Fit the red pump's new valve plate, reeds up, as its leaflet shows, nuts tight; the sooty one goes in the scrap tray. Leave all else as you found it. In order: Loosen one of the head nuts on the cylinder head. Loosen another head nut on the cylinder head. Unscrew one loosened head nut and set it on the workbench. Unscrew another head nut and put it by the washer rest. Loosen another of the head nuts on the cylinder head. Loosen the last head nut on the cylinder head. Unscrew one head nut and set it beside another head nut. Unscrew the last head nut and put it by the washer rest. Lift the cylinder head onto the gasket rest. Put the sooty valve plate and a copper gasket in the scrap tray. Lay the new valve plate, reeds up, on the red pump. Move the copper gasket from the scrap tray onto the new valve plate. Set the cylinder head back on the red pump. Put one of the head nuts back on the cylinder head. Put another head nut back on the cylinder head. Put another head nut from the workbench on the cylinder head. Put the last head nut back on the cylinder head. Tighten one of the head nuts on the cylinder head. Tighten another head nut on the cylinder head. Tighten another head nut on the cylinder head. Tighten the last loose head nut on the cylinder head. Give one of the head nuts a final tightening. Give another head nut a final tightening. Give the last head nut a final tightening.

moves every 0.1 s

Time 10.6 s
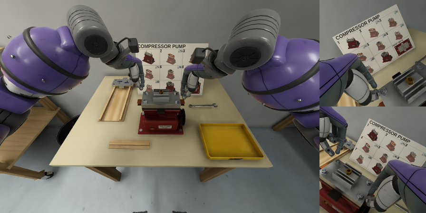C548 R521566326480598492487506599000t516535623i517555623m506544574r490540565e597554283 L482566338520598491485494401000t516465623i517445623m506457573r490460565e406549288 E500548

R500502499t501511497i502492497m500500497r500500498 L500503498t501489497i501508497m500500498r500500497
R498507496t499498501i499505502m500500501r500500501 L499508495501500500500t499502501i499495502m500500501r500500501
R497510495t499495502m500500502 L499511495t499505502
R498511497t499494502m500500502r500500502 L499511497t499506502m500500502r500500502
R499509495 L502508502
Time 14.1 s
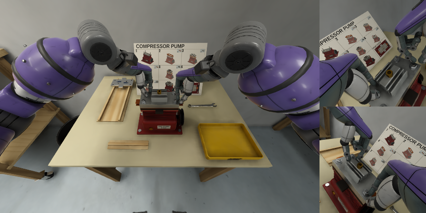C548 R516570325483598488461504592001t514533624i516554624m506544574r490540566e595556282 L487570333516598487457495410004t515467624i515440625m506456574r490460566e405552288 E500548

R492501513i498512504 L473499496
R513501504500502500500 L481500512500497499500
R518502487500506501500t502506499i500501500e519497484 L492502528500492502500i498503500
R503501479500506500500 L500501527500490502500i497500500
R484501484t500501500i500499500 L508502513i496495502
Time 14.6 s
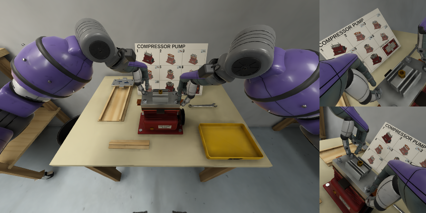C548 R520570322483598490468505594004t515534624i515562626m506544574r490540566e600556279 L486570339518598488464495407007t515471625i516440625m506456574r490460566e406552288 E500548

R479500499499503500500 L514502491500496500500i499499500
R476501512499504502500 L504502478500494500500
R488502519499505500500i502491498 L486501480501493500500t501496499
R510500516 L478499493t500499500e482496488
R521500502500503500500i500499499 L481500511500496501500i500504499
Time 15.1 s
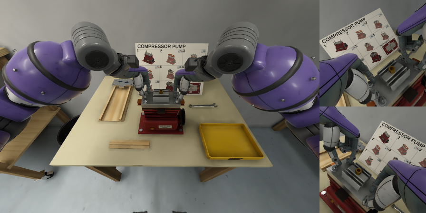C548 R517570327481598489474505596008t520528626i516560625m506544574r490540566e594556284 L485570332520598490470497405007t515466624i518432627m506456574r490460566e404552287 E500548

R518501484501506500500 L487501526499492502500i499508498
R499500478500506500500 L498501525499491502500i498509498
R483499484 L516501509
R480500500500503500500i500499500 L519499492500496500500i499500500
R481501515500504501500i501492499 L509500478500494500500t506495499
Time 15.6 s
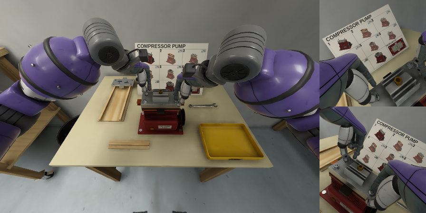C548 R515570322480598492483505598007t515533624i515566626m506544574r490540566e594557283 L488570336519598491481495402005t513469625i516441625m506457574r490460566e409551290 E500548

R496501520499505500500i502488498 L491500479501494500500t504495499
R514500514500503500500i501496499 L480500491
R521500500i500499500 L480501508t500501500
R514500484t495507498i500502500e518496486 L485501525499498502500t500501500i498506498
R495500478 L495501526i497506498
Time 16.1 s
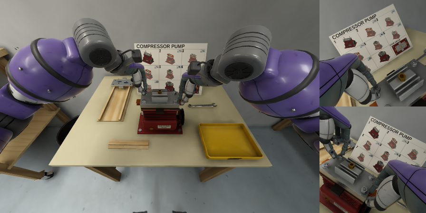C548 R520570322480598493487504599003t515533624i516560625m506544574r490540566e597556281 L483570338520598493485496401004t515467624i516440625m506457574r490460566e406552288 E500548

R481499486t500501500 L512504511
R480500502t500499500 L518501494t500499500i499500500
R479501518 L509501479i500499501
R488501521i501495500 L489501479t502496500e487499491
R510500514i500496500 L477499490t500499500i500499500e479497486
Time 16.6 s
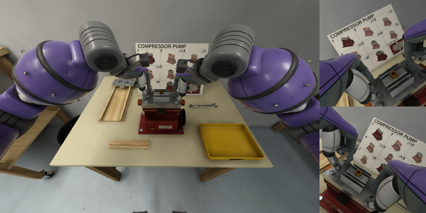C548 R516570326480598492487505599010t517527625i516561626m506544574r490540566e593556285 L488570332521598493484496401006t515467625i517435627m506457574r490460566e409552289 E500548

R521499499t500505499i500499500 L481501508e486497491
R514500483t498509499 L485501525i497507498
R495499478t500504500 L494501526i496506498
R481500486t500501500 L512501511i499505499
R480500502t500499500 L518500493i500501500
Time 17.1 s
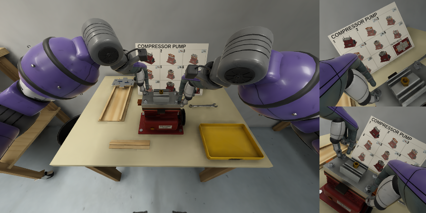C548 R518570321481598494489504599004t515534624i515564626m506544574r490540566e596556282 L487570339519598492485495401010t510473625i516441625m506457574r490460566e408551290 E500548

R479501517 L510500479t505495499i500499500
R491502521i501494499 L490501480i500498500
R512500514 L479499491
R522499499 L480500508
R515499483t496508498 L485501524i498508498
